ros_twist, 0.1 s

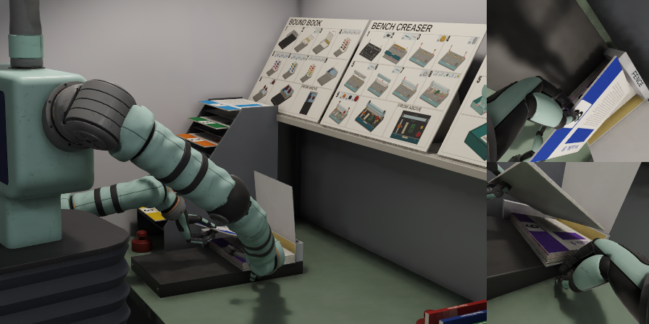R 549 -12 846, 3 58 -81, 89 35 29, 5, tips 13 30 105, 18 48 105, 3 48 105. L 505 110 945, 97 -19 -14, 14 -3 99, 0, tips 12 -34 104, 17 -45 104, 2 -44 104. Base. Camera -561 -1433 1507, 59 78 -20, 80 -60 0

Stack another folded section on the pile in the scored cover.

right_twist: {linear: {x: 0.000, y: 0.000, z: 0.000}, angular: {x: 0.00, y: 0.00, z: 0.00}}
right_gripper: {position: 0.011}
right_thumb: {thumb_x: 0.000, thumb_y: 0.000, thumb_z: 0.000}
right_index: {index_x: 0.000, index_y: 0.000, index_z: 0.000}
right_middle: {middle_x: 0.000, middle_y: 0.000, middle_z: 0.000}
left_twist: {linear: {x: 0.025, y: -0.001, z: -0.020}, angular: {x: 0.22, y: 0.28, z: 0.04}}
left_gripper: {position: 0.000}
left_thumb: {thumb_x: 0.000, thumb_y: 0.000, thumb_z: 0.000}
left_index: {index_x: 0.000, index_y: 0.000, index_z: 0.000}
left_middle: {middle_x: 0.000, middle_y: 0.000, middle_z: 0.000}
cmd_vel: {linear: {x: 0.000, y: 0.000}, angular: {z: 0.00}}
